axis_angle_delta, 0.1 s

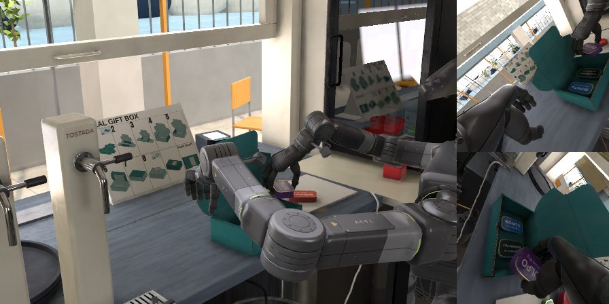R 514 -151 120, 15 -19 -97, 72 70 -2, 50, tips 16 14 124, 21 79 125, 4 79 125, -12 78 122, -28 74 110. L 551 208 203, 20 -17 -97, -73 63 -26, 41, tips 15 -18 124, 21 -75 125, 4 -75 125, -13 -75 122, -28 -78 109. Base. Camera -116 1232 729, 48 -82 -31, -86 -50 -2

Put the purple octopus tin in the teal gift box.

right position: 1.5 5.8 0.0; rotation: 0.03 -0.01 1.00 15.0; gripper: 3.6; thumb: 0.1 2.7 -0.5; index: 0.0 -1.6 -0.2; middle: 0.0 -0.8 -0.2; ring: 0.1 -0.4 -0.1; little: 0.0 0.0 0.0
left position: 0.0 0.0 0.0; gripper: 4.1; thumb: 0.0 0.0 -0.1; index: 0.0 0.0 0.0; middle: 0.0 0.0 0.0; ring: 0.0 0.0 0.0; little: 0.0 0.0 0.0
base: 0.0 0.0 0.0
